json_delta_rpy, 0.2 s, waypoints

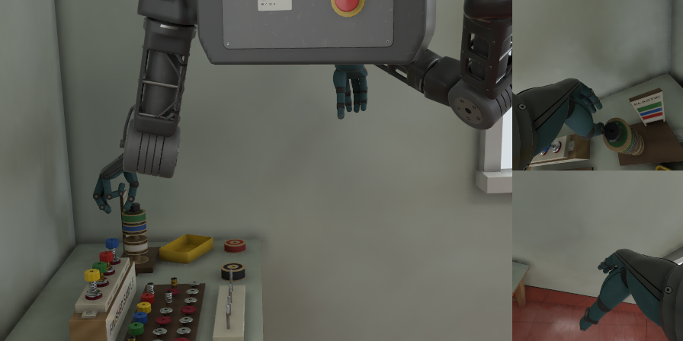R 524 75 367, 0 0 -100, 100 0 0, 96, tips 15 -12 123, 21 106 124, 4 106 125, -13 107 122. L 340 574 159, -1 0 -100, 56 -83 0, 28, tips 12 -30 122, 24 -73 125, 6 -74 125, -10 -40 66. Base. Camera -1081 -275 591, 92 33 -21, 33 -94 -3

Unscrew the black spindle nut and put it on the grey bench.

{"right": {"position": {"x": 0.8, "y": -0.6, "z": 0.4}, "rotation": {"roll": 0.0, "pitch": -0.1, "yaw": 0.0}}, "left": {"position": {"x": 17.0, "y": -9.5, "z": -1.0}, "rotation": {"roll": -0.2, "pitch": -0.1, "yaw": -0.2}, "grip": 0.42, "thumb": {"thumb_x": 1.0, "thumb_y": 13.0, "thumb_z": 2.0}, "index": {"index_x": 0.0, "index_y": 0.2, "index_z": 0.0}, "middle": {"middle_x": 0.0, "middle_y": 0.1, "middle_z": 0.0}, "ring": {"ring_x": 0.0, "ring_y": 0.0, "ring_z": 0.1}}}
